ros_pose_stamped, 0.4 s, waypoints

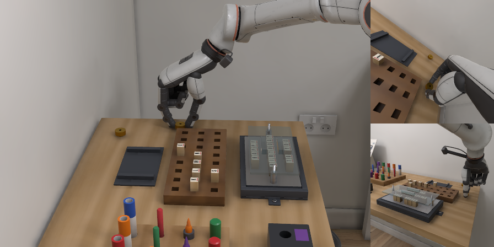R 447 -637 22, 1 -1 -100, 91 -41 2, 9, tips 21 44 176, 23 87 178, 9 61 101, -14 58 90, -30 56 81. Base. Camera 781 586 642, -25 -86 -44, -96 28 -2
pose: {position: {x: 0.4471, y: -0.6371, z: 0.0221}, orientation: {x: 0.840, y: 0.543, z: 0.002, w: 0.010}}
gripper: {position: 0.0089}
thumb: {thumb_x: 0.0212, thumb_y: 0.0439, thumb_z: 0.1763}
index: {index_x: 0.0226, index_y: 0.0867, index_z: 0.1776}
middle: {middle_x: 0.0089, middle_y: 0.0614, middle_z: 0.1014}
ring: {ring_x: -0.0139, ring_y: 0.0575, ring_z: 0.0904}
little: {little_x: -0.0299, little_y: 0.0560, little_z: 0.0812}
base: {forward: 0.0000, left: 0.0000, turn_left: 0.000}

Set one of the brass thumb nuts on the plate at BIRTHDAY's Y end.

pose: {position: {x: 0.4469, y: -0.6373, z: 0.0290}, orientation: {x: 0.840, y: 0.543, z: 0.002, w: 0.010}}
gripper: {position: 0.0000}
thumb: {thumb_x: 0.0241, thumb_y: 0.0686, thumb_z: 0.1683}
index: {index_x: 0.0262, index_y: 0.0646, index_z: 0.1701}
middle: {middle_x: 0.0089, middle_y: 0.0618, middle_z: 0.0945}
ring: {ring_x: -0.0139, ring_y: 0.0585, ring_z: 0.0840}
little: {little_x: -0.0298, little_y: 0.0578, little_z: 0.0759}
base: {forward: 0.0001, left: -0.0001, turn_left: 0.000}
